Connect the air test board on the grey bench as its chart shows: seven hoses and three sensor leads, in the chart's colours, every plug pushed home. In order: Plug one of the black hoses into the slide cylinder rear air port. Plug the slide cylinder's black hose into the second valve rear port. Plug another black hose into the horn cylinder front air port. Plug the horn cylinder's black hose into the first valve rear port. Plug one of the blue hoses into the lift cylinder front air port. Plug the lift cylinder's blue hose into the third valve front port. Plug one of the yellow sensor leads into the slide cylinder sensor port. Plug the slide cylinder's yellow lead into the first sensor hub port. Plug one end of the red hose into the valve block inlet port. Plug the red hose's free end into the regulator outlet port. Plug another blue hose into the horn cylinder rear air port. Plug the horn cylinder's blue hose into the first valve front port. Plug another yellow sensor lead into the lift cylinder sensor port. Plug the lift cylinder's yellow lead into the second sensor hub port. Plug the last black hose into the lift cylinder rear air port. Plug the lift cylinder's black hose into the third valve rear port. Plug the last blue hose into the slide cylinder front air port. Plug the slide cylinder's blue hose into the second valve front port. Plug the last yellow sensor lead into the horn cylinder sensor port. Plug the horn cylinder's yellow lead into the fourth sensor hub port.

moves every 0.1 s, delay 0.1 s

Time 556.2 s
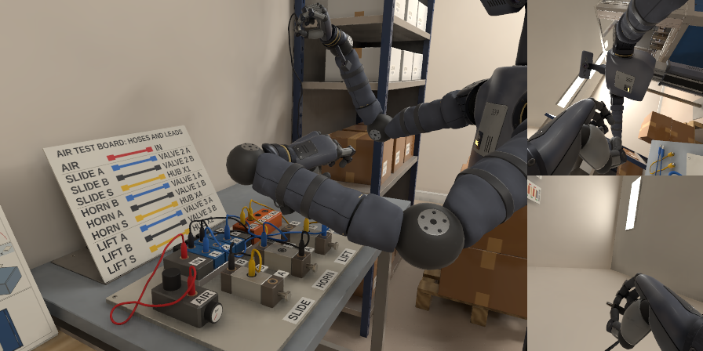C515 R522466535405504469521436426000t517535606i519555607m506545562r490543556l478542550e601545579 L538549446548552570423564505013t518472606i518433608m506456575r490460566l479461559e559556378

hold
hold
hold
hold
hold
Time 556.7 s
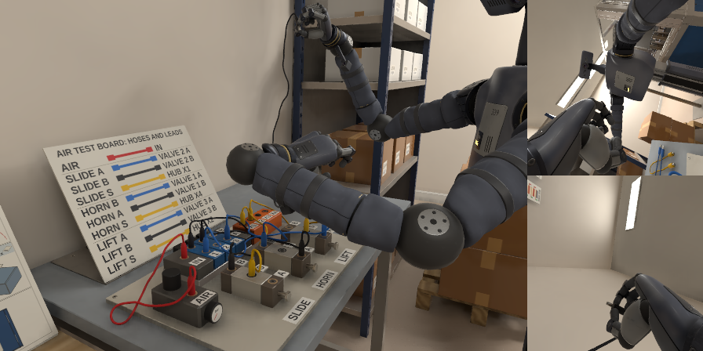C515 R522466535405504469521436426000t517535606i519555607m506545562r490543556l478542550e601545579 L538549446548552570423564505013t518472606i518433608m506456575r490460566l479461559e559556378

hold
hold
hold
hold
hold
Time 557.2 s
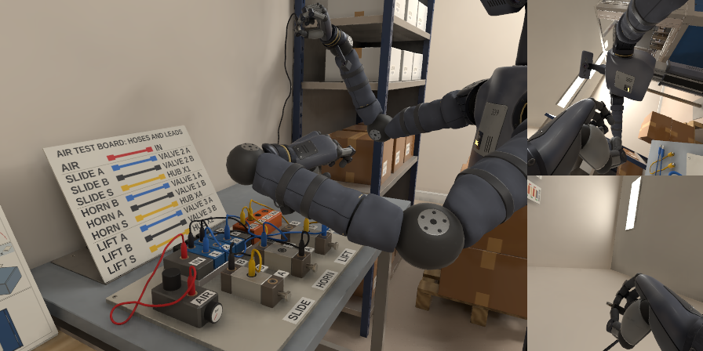C515 R522466535405504469521436426000t517535606i519555607m506545562r490543556l478542550e601545579 L538549446548552570423564505013t518472606i518433608m506456575r490460566l479461559e559556378

hold
hold
hold
hold
hold
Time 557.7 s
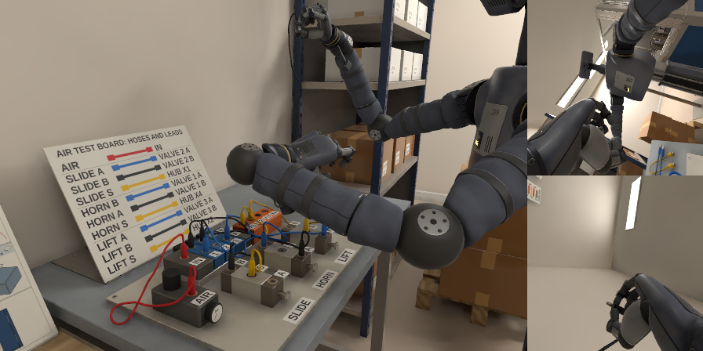C515 R522466535405504469521436426000t517535606i519555607m506545562r490543556l478542550e601545579 L538549446548552570423564505013t518472606i518433608m506456575r490460566l479461559e559556378

hold
hold
hold
hold
hold
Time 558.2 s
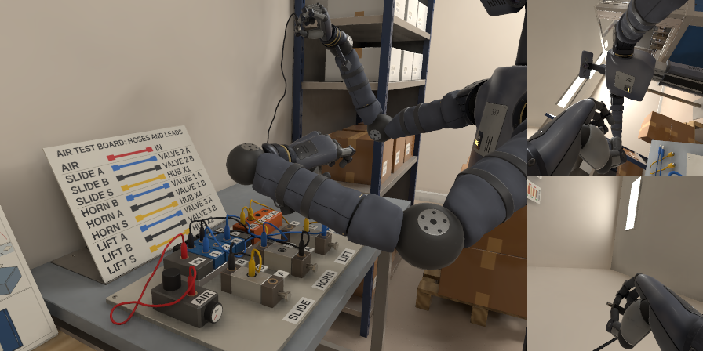C515 R522466535405504469521436426000t517535606i519555607m506545562r490543556l478542550e601545579 L538549446548552570423564505013t518472606i518433608m506456575r490460566l479461559e559556378

hold
hold
hold
hold
Rt502517493i505480481
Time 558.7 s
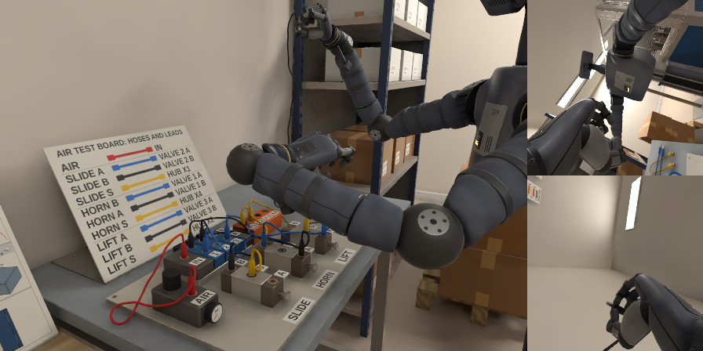C515 R522466535405504469521436426000t517535606i519555607m506545562r490543556l478542550e601545579 L538549446548552570423564505013t518472606i518433608m506456575r490460566l479461559e559556378

hold
hold
hold
hold
hold
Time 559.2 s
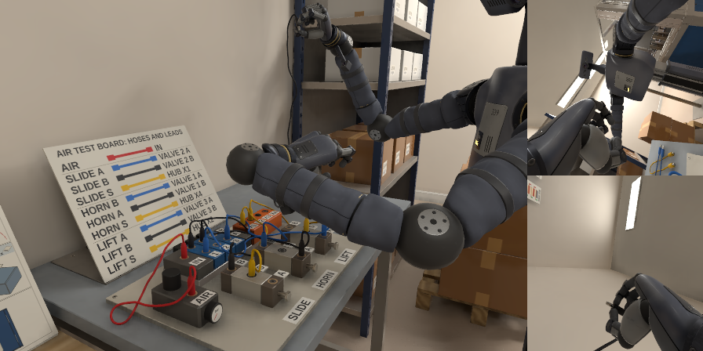C515 R522466535405504469521436426001t518534607i519555607m506545562r490543556l478542550e601545579 L538549446548552570423564505013t518472606i518433608m506456575r490460566l479461559e559556378

hold
hold
hold
hold
Rt501519491
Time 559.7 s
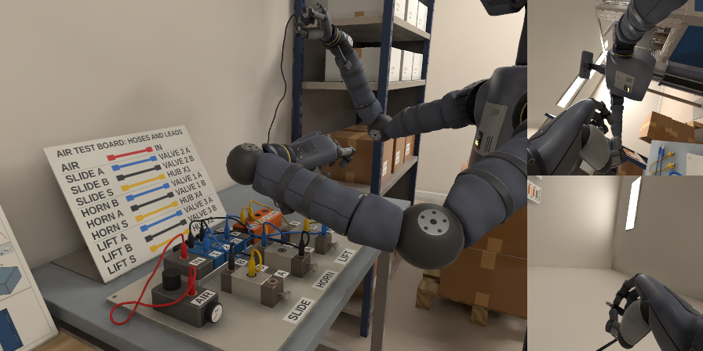C515 R522466535405504469521436426001t519534607i519555607m506545562r490543556l478542550e601545579 L538549446548552570423564505013t518472606i518433608m506456575r490460566l479461559e559556378

hold
hold
hold
hold
hold
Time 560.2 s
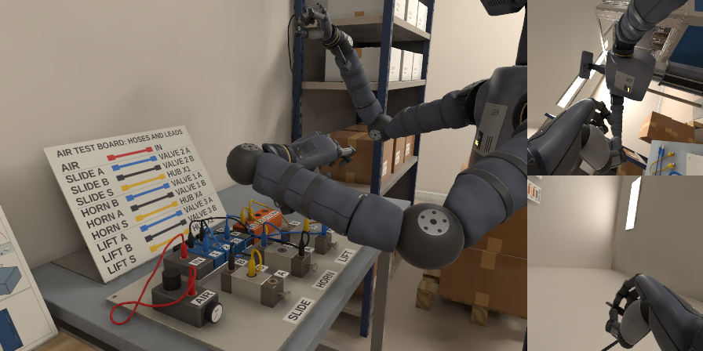C515 R522466535405504469521436426001t519534607i519555607m506545562r490543556l478542550e601545579 L538549446548552570423564505013t518472606i518433608m506456575r490460566l479461559e559556378

hold
hold
hold
hold
hold
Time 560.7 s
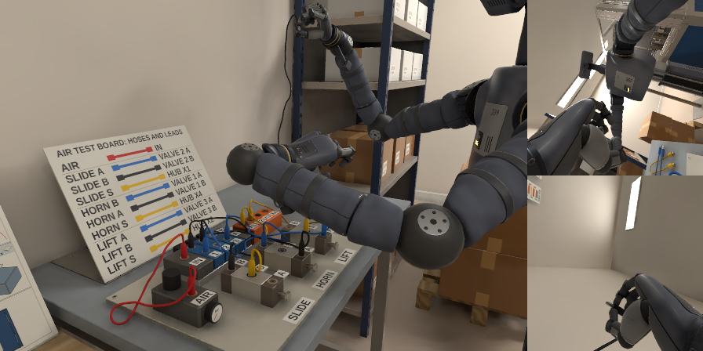C515 R522466535405504469521436426001t519534607i519555607m506545562r490543556l478542550e601545579 L538549446548552570423564505013t518472606i518433608m506456575r490460566l479461559e559556378

hold
hold
hold
hold
Rt500519490i505480483
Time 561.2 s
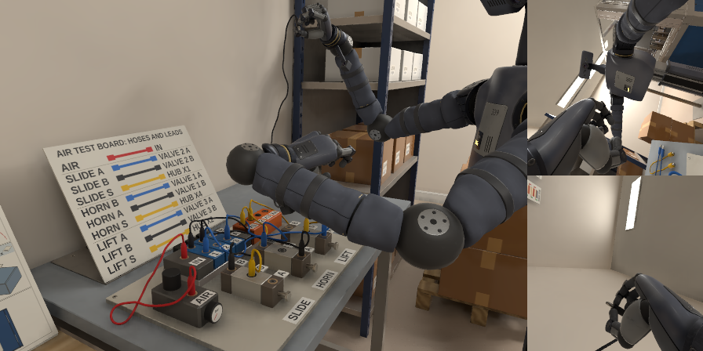C515 R522466535405504469521436426001t519534607i519555607m506545562r490543556l478542550e601545579 L538549446548552570423564505013t518472606i518433608m506456575r490460566l479461559e559556378

hold
hold
hold
hold
hold
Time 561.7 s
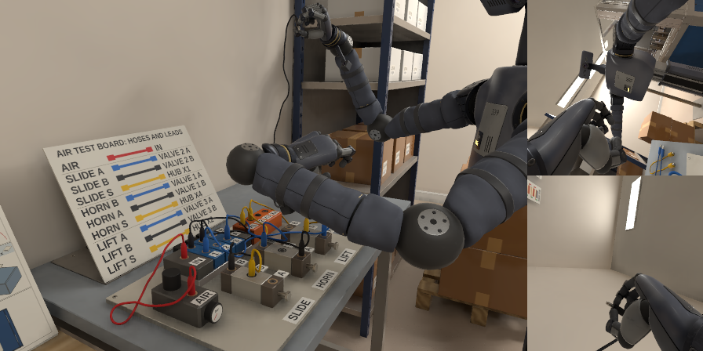C515 R522466535405504469521436426001t518534607i519555607m506545562r490543556l478542550e601545579 L538549446548552570423564505013t518472606i518433608m506456575r490460566l479461559e559556378

hold
hold
hold
hold
hold
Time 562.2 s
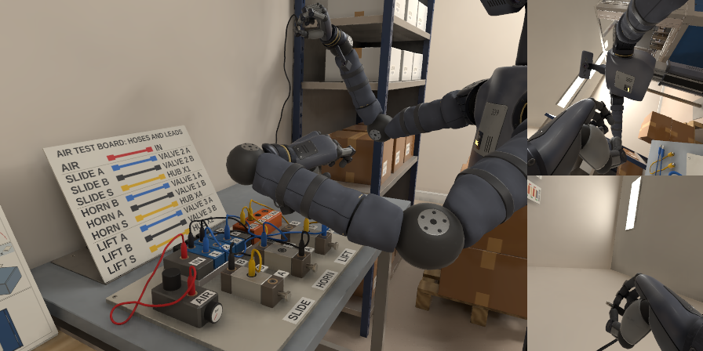C515 R522466535405504469521436426001t518534607i519555607m506545562r490543556l478542550e601545579 L538549446548552570423564505013t518472606i518433608m506456575r490460566l479461559e559556378

hold
hold
hold
hold
hold
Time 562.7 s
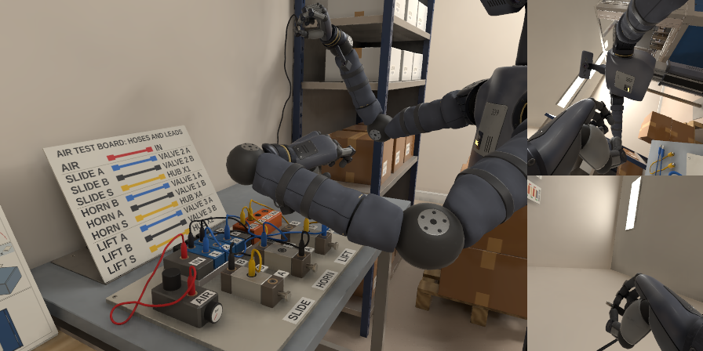C515 R522466535405504469521436426001t518534607i519555607m506545562r490543556l478542550e601545579 L538549446548552570423564505013t518472606i518433608m506456575r490460566l479461559e559556378

hold
hold
hold
hold
hold
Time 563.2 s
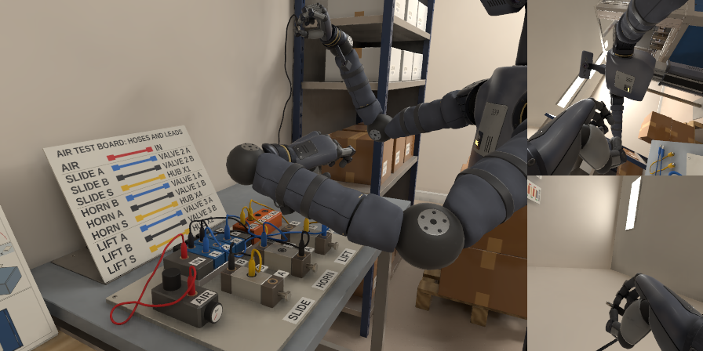C515 R522466535405504469521436426001t518534607i519555607m506545562r490543556l478542550e601545579 L538549446548552570423564505013t518472606i518433608m506456575r490460566l479461559e559556378

hold
hold
hold
hold
hold
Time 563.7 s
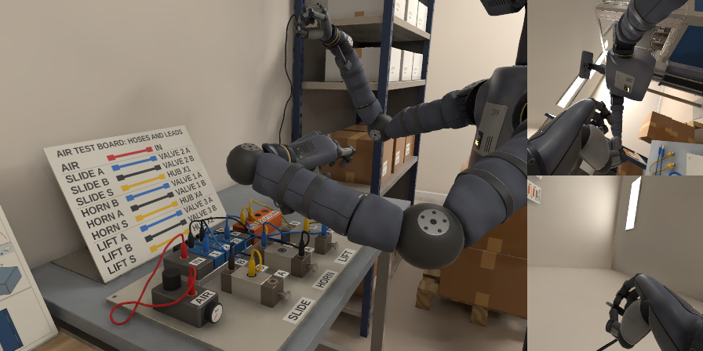C515 R522466535405504469521436426001t518534607i519555607m506545562r490543556l478542550e601545579 L538549446548552570423564505013t518472606i518433608m506456575r490460566l479461559e559556378

hold
hold
hold
hold
hold
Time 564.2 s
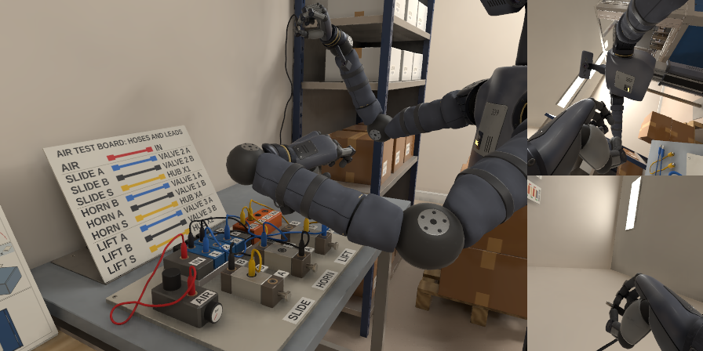C515 R522466535405504469521436426001t518534607i519555607m506545562r490543556l478542550e601545579 L538549446548552570423564505013t518472606i518433608m506456575r490460566l479461559e559556378

hold
hold
hold
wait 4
Rt500519489i505481484
hold
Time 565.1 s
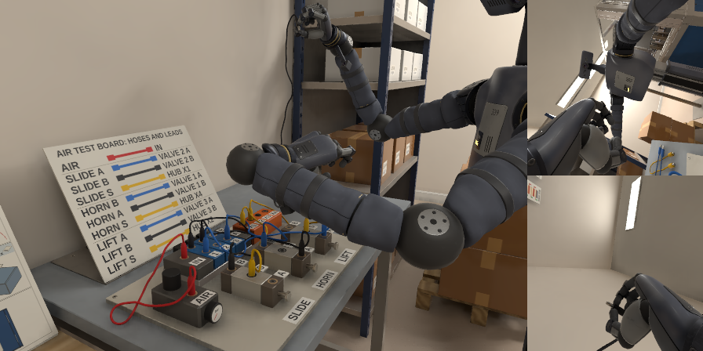C515 R522466535405504469521436426001t518534607i519555607m506545562r490543556l478542550e601545579 L538549446548552570423564505013t518472606i518433608m506456575r490460566l479461559e559556378

hold
hold
hold
hold
R499501499501503499500
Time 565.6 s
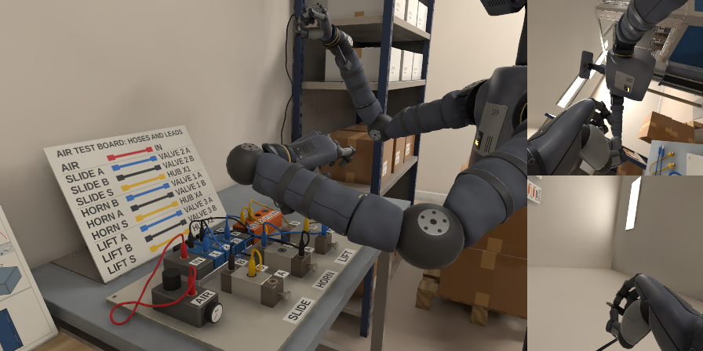C515 R522466535405504469521436426001t518535607i519555607m506545562r490543556l478542550e601545579 L538549446548552570423564505013t518472606i518433608m506456575r490460566l479461559e559556378

R497503499503505499500
R497503499503506499500
R497504499503507498500e509493509
R496504499503507498500
R497503500503507498500
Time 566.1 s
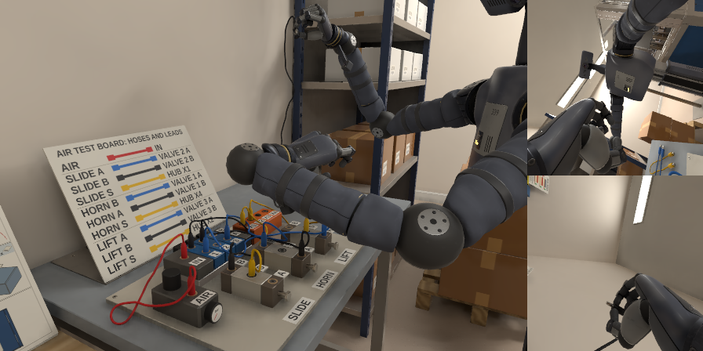C515 R520468535403508479511439422001t518535607i519555607m506545562r490543556l478542550e604543582 L538549446548552570423564505013t518472606i518433608m506456575r490460566l479461559e559556378

R497504499503506498500
R496504499503506499500
R496504499503507499500
R497504500503507498500
R497503500503506498500
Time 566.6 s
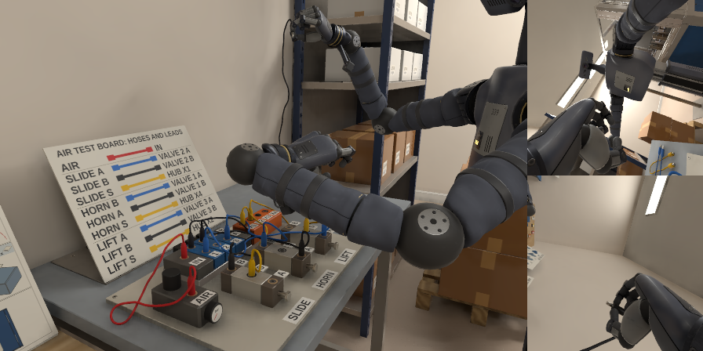C515 R518471535401512492499443418001t518535607i519555607m506545562r490543556l478542550e606540584 L538549446548552570423564505013t518472606i518433608m506456575r490460566l479461559e559556378

R497504499503506498500
R497503499503505499500
R498504499502504499500
R499512499
R500521499
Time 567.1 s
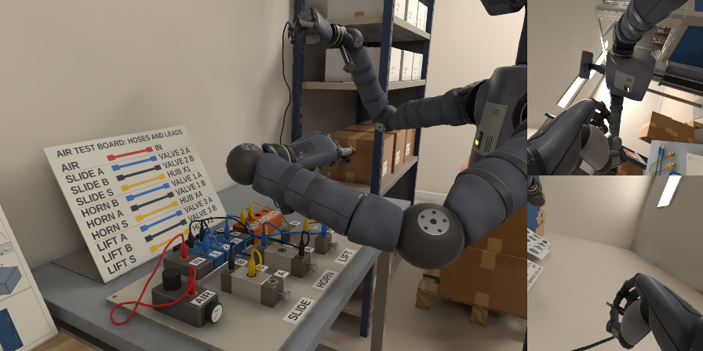C515 R517473535401515502490447416001t518535607i519555607m506545562r490543556l478542550e606538585 L538549446548552570423564505013t518472606i518433608m506456575r490460566l479461559e559556378

R502524497
R504525493
R506526486500497500500
R507527479499493500500
R507527472499488500500
